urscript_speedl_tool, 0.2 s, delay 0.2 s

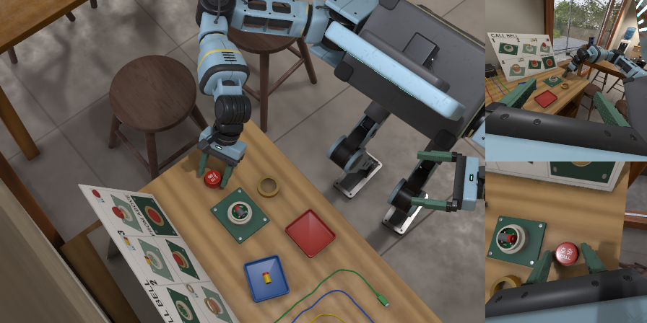R -85 1653 744, -25 85 -46, -88 -1 47, 56. L 380 1427 636, -96 20 21, 23 10 97, 110. Base. Camera 2481, -1 90 43, 100 1 0

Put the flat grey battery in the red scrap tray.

speedl(in_tool([0.048, -0.004, -0.076, -0.01, -0.06, -0.09]), a=5) # right
rq_move(123) # right
speedl(in_tool([0.000, 0.000, 0.000, 0.00, 0.00, 0.00]), a=5) # left
rq_move(0) # left
set_base([0.000, 0.000, 0.00])
